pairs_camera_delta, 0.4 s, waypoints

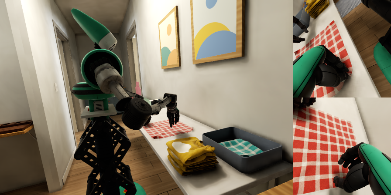R 165 177 951, 10 98 15, 23 -17 96, 30, tips 15 24 124, 21 69 125, 4 69 125, -12 70 122, -28 72 109. L -19 209 1145, 10 98 15, -36 -11 93, 0, tips 15 -41 125, 21 -53 126, 5 -49 127, -13 -47 122, -28 -49 109. Base. Camera 408, -9 -98 -16

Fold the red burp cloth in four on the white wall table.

R: position x=+57 y=+4 z=+27 rotation rx=+0.1 ry=+10.3 rz=+1.7 grip=-1 thumb thumb_x=+0 thumb_y=+0 thumb_z=+0 index index_x=+0 index_y=+0 index_z=+0 middle middle_x=+0 middle_y=+0 middle_z=+0 ring ring_x=+0 ring_y=+0 ring_z=+0 little little_x=+0 little_y=-1 little_z=+0 | L: position x=+0 y=+0 z=+0 thumb thumb_x=+6 thumb_y=-39 thumb_z=-22 index index_x=-2 index_y=+24 index_z=-11 middle middle_x=+0 middle_y=+13 middle_z=-7 ring ring_x=+0 ring_y=+0 ring_z=+0
